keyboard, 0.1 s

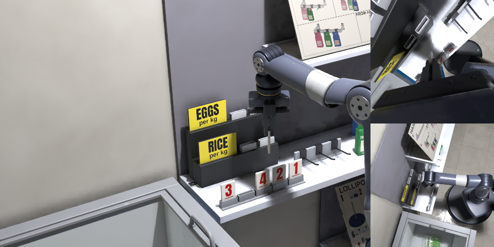R 188 745 1491, 1 99 12, 100 1 -9, 5. Base. Camera 914, -3 43 90, 100 7 0

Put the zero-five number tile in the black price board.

> d4 w13 e10 x5
